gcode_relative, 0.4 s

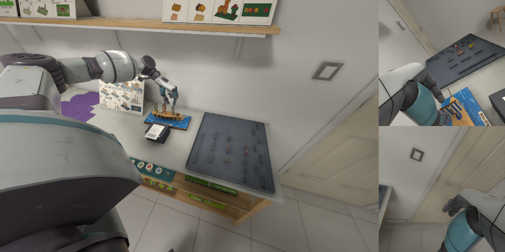R 648 -246 496, 0 0 -100, 100 0 0, 119, tips 21 -14 152, 30 130 154, 6 130 155. L 567 670 172, 4 -8 -100, -57 82 -9, 9, tips 21 -37 153, 23 -79 155, 8 -55 93. Base. Head 48 44. Camera 174 61 640, 49 53 -69, 74 -68 0

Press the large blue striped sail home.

T2 G91 G1 X-6.3 Y3.8 Z-7.3 A-0.7 B-1.2 C-4.7 S9.1
